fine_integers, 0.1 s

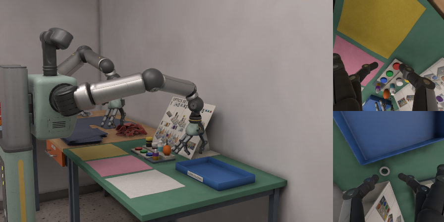R 663 -293 59, 1 3 -100, -98 21 -1, 44, tips 0 -32 145, 23 102 129, 0 30 147, -23 102 130. L 414 67 156, 5 -7 -100, 87 50 0, 48, tips 0 33 145, 23 -102 129, 0 -32 147, -23 -103 129. Base. Camera -375 -1784 566, 50 85 -17, 86 -51 0
66266,-29295,5877,-19485,24228,268,4450,0,-3188,14506,2303,10249,12902,0,3032,14681,-2303,10154,13021,41449,6710,15581,15375,26512,-616,4761,0,3349,14511,2303,-10232,12949,0,-3183,14699,-2303,-10280,12904,0,0,0

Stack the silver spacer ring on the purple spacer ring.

67144,-29105,4742,-19452,24206,208,4459,0,-3252,14549,2303,10330,12904,0,3022,14688,-2303,10276,12939,41452,6692,15583,15373,26512,-626,4707,0,3345,14495,2303,-10287,12881,0,-3200,14699,-2303,-10266,12859,11,-4,0
